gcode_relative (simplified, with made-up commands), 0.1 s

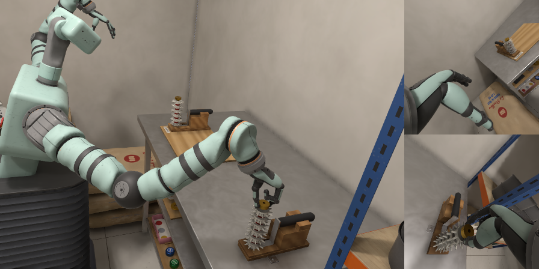R 599 -606 161, 0 0 -100, 86 -51 0, 9, tips 5 24 104, 21 54 105, 5 37 59. L 330 453 374, 0 0 -100, -100 0 0, 81, tips 13 10 103, 18 -89 104, 3 -89 105. Base. Camera 175 -1086 619, 39 82 -43, 92 -38 11

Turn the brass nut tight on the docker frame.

T1 G91 G1 X0.0 Y0.0 Z0.0 A0.0 B0.0 C0.0 S11.0
T1 M100 (thumb) -4.0 -6.4 0.9
T1 M100 (index) 2.0 6.9 1.5
